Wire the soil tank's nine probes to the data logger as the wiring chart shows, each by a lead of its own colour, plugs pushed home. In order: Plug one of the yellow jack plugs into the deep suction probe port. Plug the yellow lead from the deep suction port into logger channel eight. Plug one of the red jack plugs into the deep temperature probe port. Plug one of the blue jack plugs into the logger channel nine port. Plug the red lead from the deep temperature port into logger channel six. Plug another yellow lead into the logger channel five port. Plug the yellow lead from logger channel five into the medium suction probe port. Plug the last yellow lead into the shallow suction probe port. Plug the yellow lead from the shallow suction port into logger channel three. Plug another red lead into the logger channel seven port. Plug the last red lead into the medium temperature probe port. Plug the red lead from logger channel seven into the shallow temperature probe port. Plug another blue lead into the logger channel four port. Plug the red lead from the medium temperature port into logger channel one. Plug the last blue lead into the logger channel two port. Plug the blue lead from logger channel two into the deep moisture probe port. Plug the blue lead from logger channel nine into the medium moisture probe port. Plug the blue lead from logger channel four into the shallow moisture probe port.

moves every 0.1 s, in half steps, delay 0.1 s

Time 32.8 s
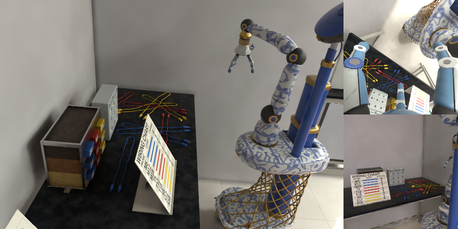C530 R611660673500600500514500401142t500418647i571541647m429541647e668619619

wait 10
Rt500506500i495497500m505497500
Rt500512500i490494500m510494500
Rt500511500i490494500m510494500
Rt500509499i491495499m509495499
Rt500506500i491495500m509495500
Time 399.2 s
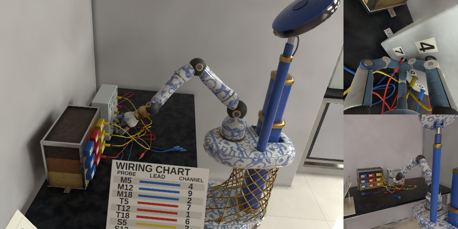C530 R438736605420560504474460588006t500487635i505503629m492510634e545646631

hold
Rm501495498
Rt500504497
R502500500m501496498
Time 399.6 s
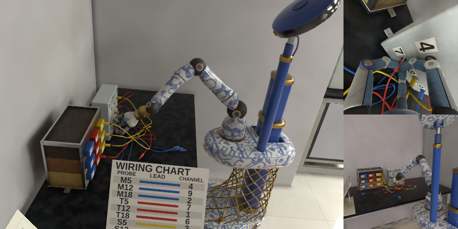C530 R438736605420560504474460588007t500487635i506504630m491510634e545646631

R510500500t500503497i503501502m500497498
R516500500500500498500t500502498i503502503m499497499
R518500498500500494500t500501498i503502502
R516500498500500490500m499497499
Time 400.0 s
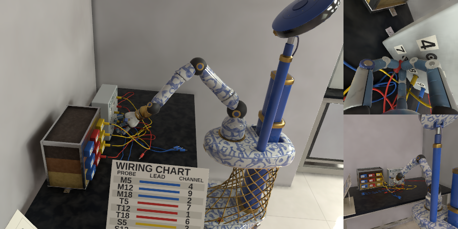C530 R440736605421561504474461588009t500487634i509505632m490510634e546645630

R512498500500502488500m499496498
R508496500500502484500t500502498m499495498
R508494498500500484500
R506494496500500486500m500495498
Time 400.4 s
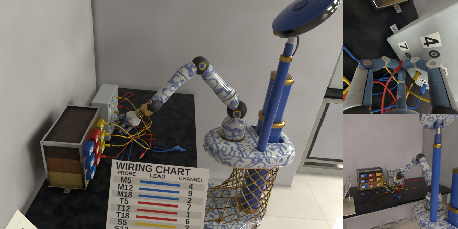C530 R443736605426568504471463588011t500486634i511506633m489509633e548643627

R504498498t500503498m501495498
hold
Rt500504497m503495497
hold
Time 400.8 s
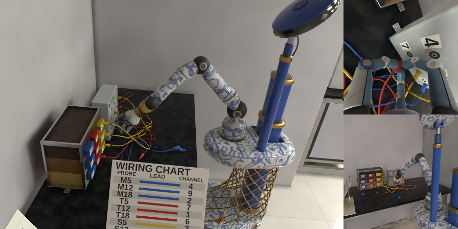C530 R443735604431572504469465588012t500486634i511506633m487508633e549642626

Rt500505497m503494497
Rm504494497
Rt500505497
Rm505493496
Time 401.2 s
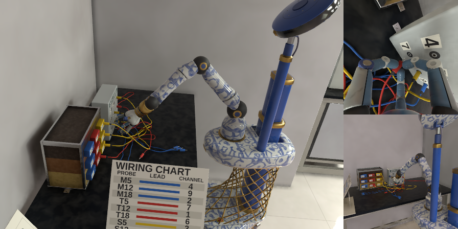C530 R444735604431572504469465588012t500486633i511506633m487508634e549642626

Rt500506497
Rt500506496
R496498500500500502500m506492495
R486496500500500510500t500506496
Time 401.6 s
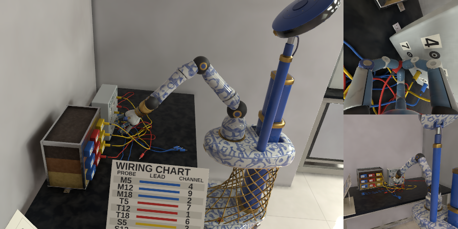C530 R444735604431572504469465588012t500486633i511506633m487508634e549642626

R482498500498498514500m507492494e496504484
R484504502498498510500t500507496
R486506506500498506500m508491493
R488508508
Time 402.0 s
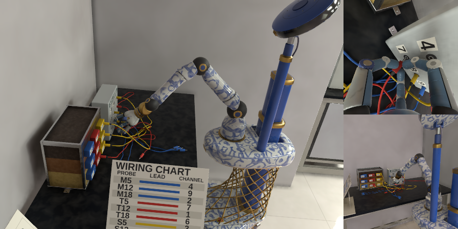C530 R440735605426567503471463588012t500486633i511506633m487508634e548643624

R492506504t500507495m508490492
R496500500m509490492
R496496500
R496494498m510489491
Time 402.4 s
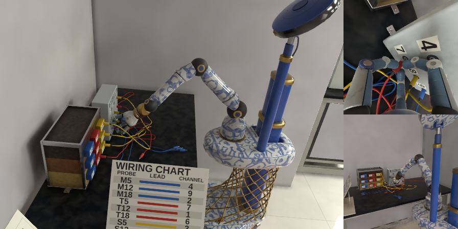C530 R438736606425566503471463588012t500487633i511506633m487508634e546644625

R496496498
Rt500508495m510489490
Rt500508494m511489490
Ri501500500m511489489
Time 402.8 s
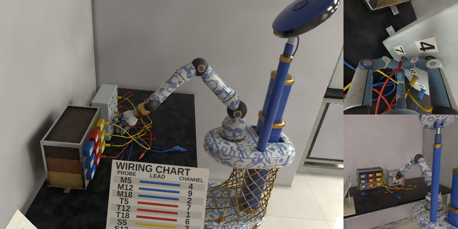C530 R438736606425566503471463588011t500486633i510506632m487508634e546644624

Rm512488489
R496498500500502502500t500505497i499499499m507494494
R496498500500502506500t500507496i494496496m510494493
R496498498500500508500t500510494i490494493m514492490
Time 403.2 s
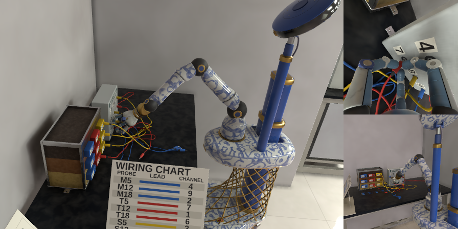C530 R438736605424565504472462588011t500486633i509506632m487508634e546644624

R494500500500500510500t500511493i490494492m514491489
R494500500500500510500i493496495
R494498498500498510500i496497498m512489490
R494496498500498510500t500510494i497498500m511489491
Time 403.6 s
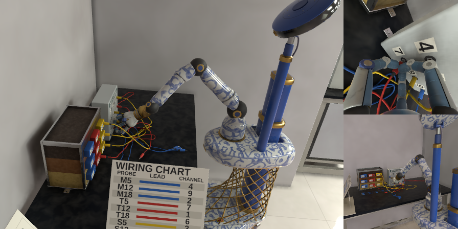C530 R437735605420559504475460588004t500487633i502501626m489510633e545645628

R494498498500500510500t500509494i499499500m510490492
R492498500500500508500t500508495i500500501m509491493
R496498498500500506500i501501502m508491494
Rt500507496i502501503m506492495
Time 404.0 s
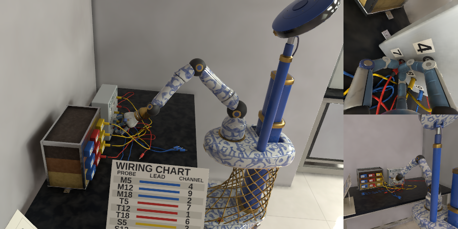C530 R437735605417555504477459588004t500487634i502501627m490510634e544647630

Rt500506497i502501503m505492496
Rt500505497i502501502m505493496
R500500500i502501502m505494497
R508500500t500503498i504502502m503495498
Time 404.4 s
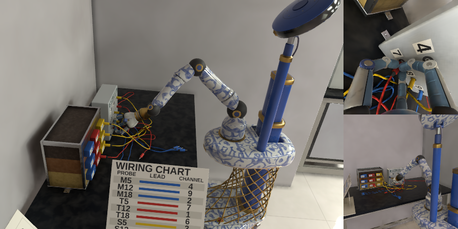C530 R437735605416555504477459588006t500487634i504503630m490510634e544647630

R514498500500500498500t500501498i505503502m501496498
R520498498500500496500i505503502m500497499
R518500498500500492500i504502501m500496498
R512500500500500488500m500496498
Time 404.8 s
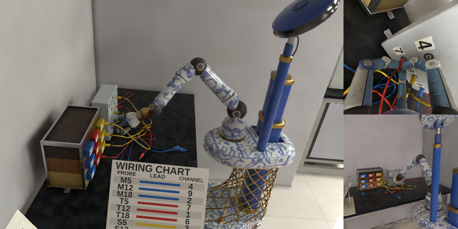C530 R440735605418557504476459588010t500487633i510506632m490510634e546645629

R508498500500500484500m500495498
R508498500500500484500m499496499
R506494498500500488500
Rm500500501
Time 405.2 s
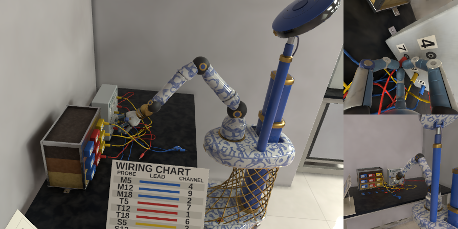C530 R442735605424565503472462588008t500488632i511506632m489505632e548642626

hold
hold
Rm500501500
Rt500497500i502501500m498502500
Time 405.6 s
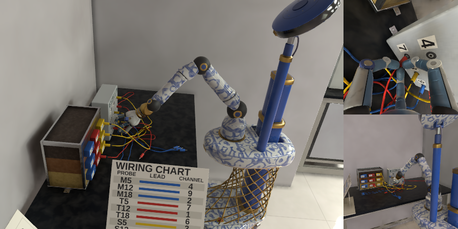C530 R442735604425566503471462588008t500488632i511506632m489506633e549641624

Rt500494500i505503500m495504500
R500498500m495503500
hold
hold
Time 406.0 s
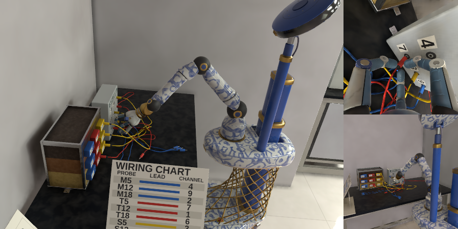C530 R442734604425566504471462588020t500482632i516509632m484509633e549641624

hold
hold
R500502502500500504500
R498504502500500510500
R496506502500500514500e490510516
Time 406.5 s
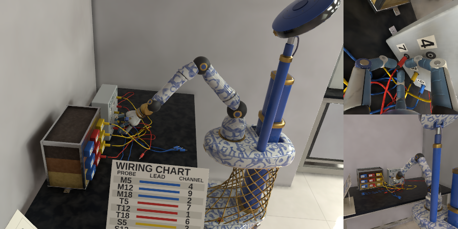C530 R442735605423563504473461588020t500482632i516509632m484509633e548642626

R496506500500500514500
R496506498500500514500
R496506502500500516500
R496506500500500516500
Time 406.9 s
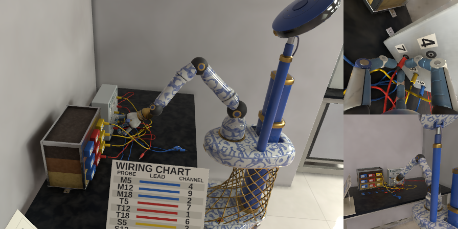C530 R441736605416555504477458588020t500482632i516509632m484509633e546645629

R496506500500500516500
R498508500500500514500
R496506502500500514500
R496506502500500516500m499500500
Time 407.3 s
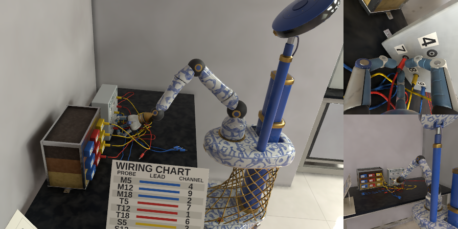C530 R440737605411545505482456588020t500482632i516509632m484509633e543649632

R496506500500498516500
R496506500500498514500
R496504500500500514500
hold
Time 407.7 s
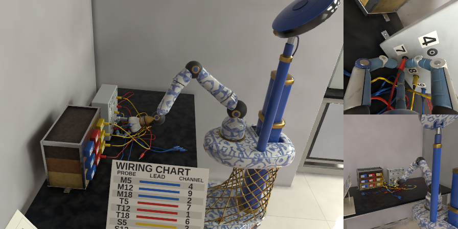C530 R439737606407537505486454587021t500482632i516509632m484510632e541652634

hold
hold
Rt500505500i496498500m504497500
hold
Ri496498500m504497500
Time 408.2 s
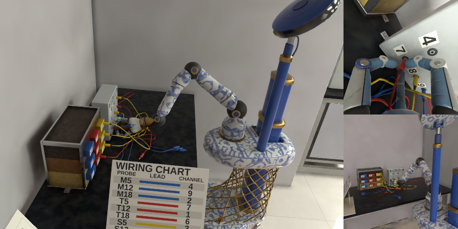C530 R439737605406535505487453587019t500483632i515509632m485509633e540653634

Rt500504500i499500500m500499500
Ri500500499m499500500
Rt500504500
Rt500504497i492495495m508495495
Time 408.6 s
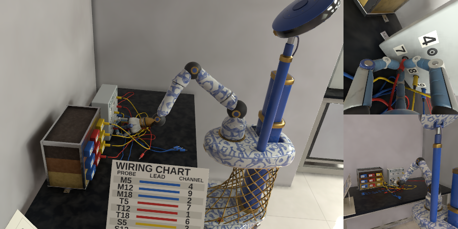C530 R439737605406535505487453587013t500489632i514508633m486508633e540653634

Rt500509492i484491488m517490487
Rt500515487i477487480m523487479
Rt500514489m522488481
R498504500
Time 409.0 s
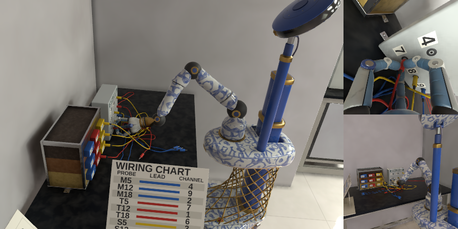C530 R438737606406534505488453587009t500491631i514507632m489506632e540653634

R490504500
R482504500
R478506502i477487481
R474506502
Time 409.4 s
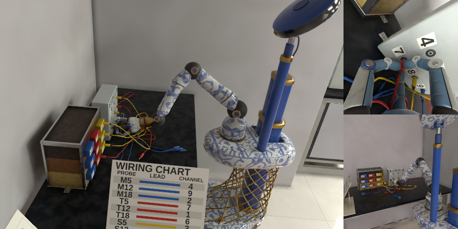C530 R438737605406534505488453587009t500491630i513507631m489506631e539654634

R470506502
R468506502
R466504502
R462504502i478488484
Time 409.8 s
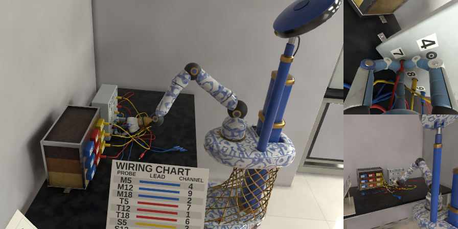C530 R436737606406534505488453587009t500490630i513507630m488505631e539655633

hold
R478506502t500513492i482490491m521491485
R488508502t500505497i491495498m513496492
R496508502t500494501i502502504m501503499
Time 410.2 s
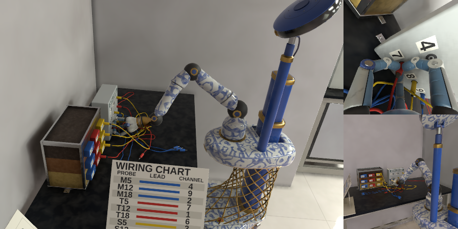C530 R435736605406534505488453587008t500490630i511506626m486504631e538655633

R502508502t500490502i507504506m496506501
R504506502t500490502i508505506m495506501
R504502500i507504504m494505502
Rt500498501m496503502
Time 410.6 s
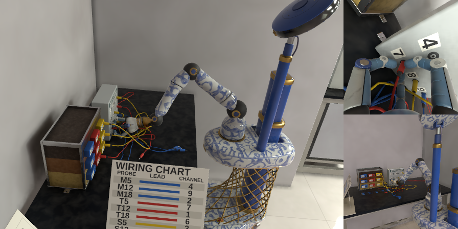C530 R435737606406534505487453587021t500481632i516509632m484509631e538655634

Ri500501500m497502501
Rt500501500
R508496500m499500501
R526488500i499499500m500499501
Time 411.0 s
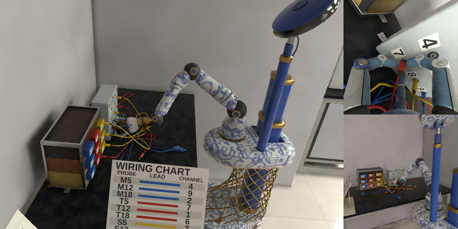C530 R436737606406535505487453587028t500479633i519511633m480513633e539655634

R542474500m501498500
R550458500
R554440498500500504500m502499499
R558424498500500514500
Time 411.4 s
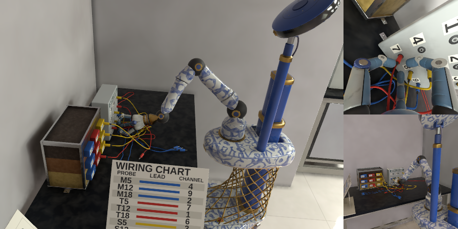C530 R445731605406534505487453588026t500480633i518510633m481511633e544648634

R562412498500500526500
R568402500500500538500
R570404514502502540500
R564412548502508526500e568454504
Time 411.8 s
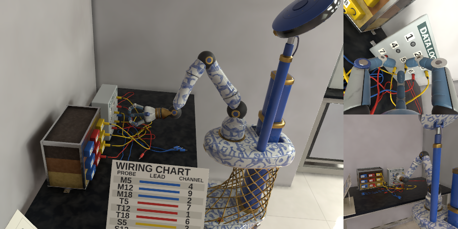C530 R459711605401514505497451587025t500480633i518510633m482511633e556636632

R551432582500512504500
R533458610498514480500
R519480624496516462500
R509494632496518450500
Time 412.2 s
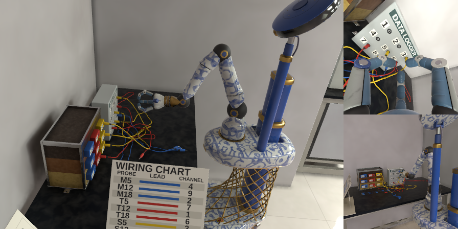C530 R468699624402517512503451587025t500480633i518510633m482511633e575625632

R503504620494518450500
R499512590492514458500
R494516568492510466500
R494518560494508468500
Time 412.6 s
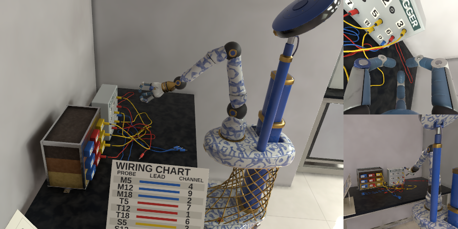C530 R469702648416550520496457590025t500480633i518510633m482511633e587621630

R492522550494506472500
R492518532494504480500
R492518522494504486500e466508446
R494514520496504488500e462512434
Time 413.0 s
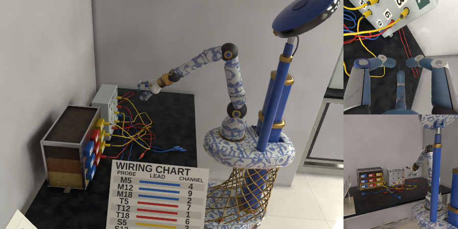C530 R467706655425563520492462592025t500480633i518510633m482511633e583622627

R492510518498504488500e464514442
R494510522498504488500e466514458
R496512524498504488500e468516474
R494514520498504488500
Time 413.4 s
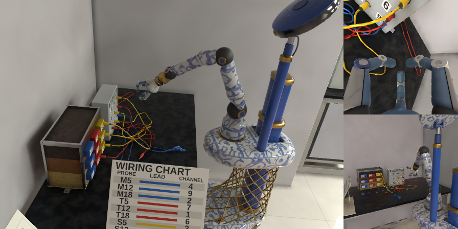C530 R466709659431570519491465593025t500480633i518510633m482511633e575624616

R492514520498502488500
R490518524498502484500
R478538546492506468500
R464560566486510452500
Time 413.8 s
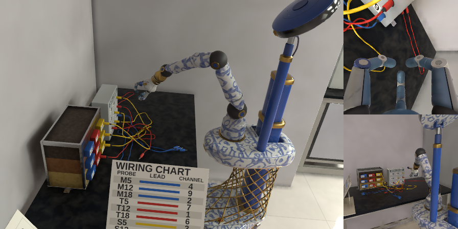C530 R464714665443580518488471595025t500480633i518510633m482511633e562632611

R461570574486510448500
R466564568486508452500
R474548550488506464500
R480536536490504476500
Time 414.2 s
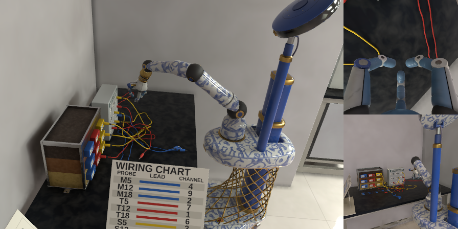C530 R457729679475596510486486598025t500480633i518510633m482511633e537655623

R490518516494502488500
R496504506
hold
R500498500
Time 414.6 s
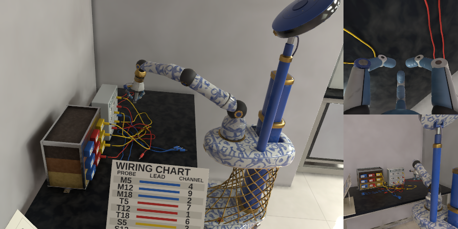C530 R456731682481598507487490599025t500480633i518510633m482511633e534661628

hold
R500490500e500490496
R500476500e500476496
R500462500e500462498
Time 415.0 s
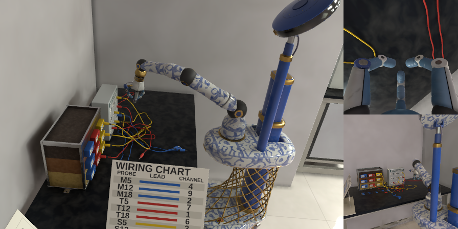C530 R456730682481598507487490599025t500480633i518510633m482511633e534660627

R500450500e502454498
R500442500e502450500
R500446498e502452500
R500454500e502454500
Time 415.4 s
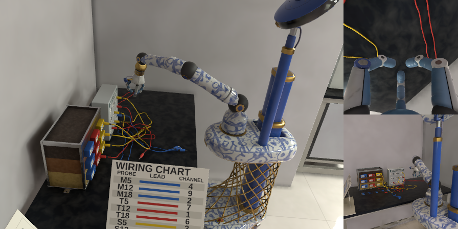C530 R456719682480598507487490599025t500480633i518510633m482511633e534651627

R500456500e500454500
R500454500e500454500
R500458500e500456498
R500468500e498460498
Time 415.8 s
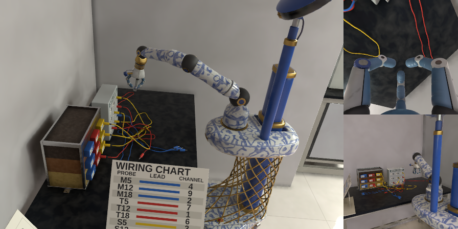C530 R456708682480598507487490599025t500480633i518510633m482511633e534639627

R500486500e500478498
hold
hold
hold
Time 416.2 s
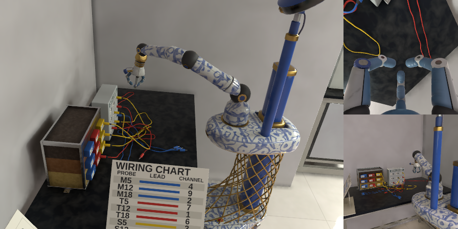C530 R456706682480598507487490599025t500480633i518510633m482511633e534636627

hold
hold
B500496500
B499488500
B498477500
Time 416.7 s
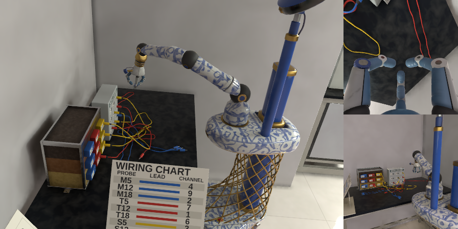C530 R456706683480598508487490599025t500480633i518510633m482511633e534636629

B497468500
R500500502500500500500 B497461501
B496455501
B496451500
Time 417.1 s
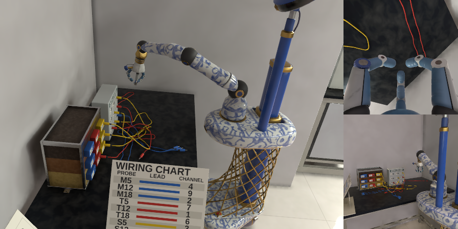C530 R455706697480598508487490599025t500480633i518510633m482511633e533636640

B496450500
B496451500
B496455500
B496462500
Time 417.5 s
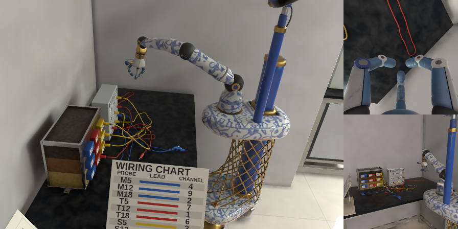C530 R454706718480598507487490599025t500480633i518510633m482511633e532636661

B497469501
B498479500
B499489500
hold
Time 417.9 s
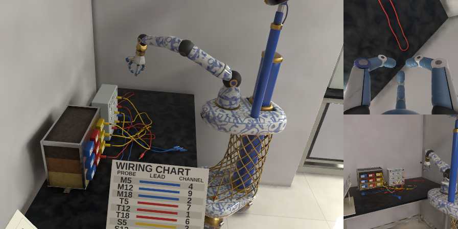C530 R453706730480598507486490599025t500480633i518510633m482511633e531636675

hold
hold
hold
hold
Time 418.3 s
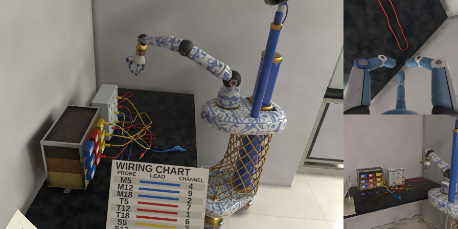C530 R453706730480598508486490599025t500480633i518510633m482511633e531636675

R500522500t500501500i499499500m501499500
R498546500t500501499i497499498m502498498
R498570500t500504498i494496496m506496497
R498586500t500501499i498499499m502499499
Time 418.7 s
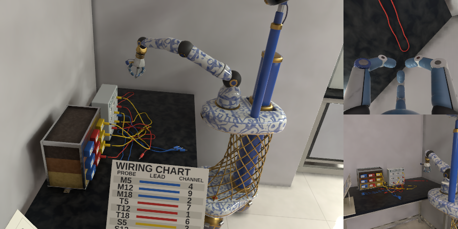C530 R453713730481598507486490599022t500481632i516509632m483510632e530637675

R498592498t500500501i501501501m499501501
R498586500
R498570500
R500550500m499500501
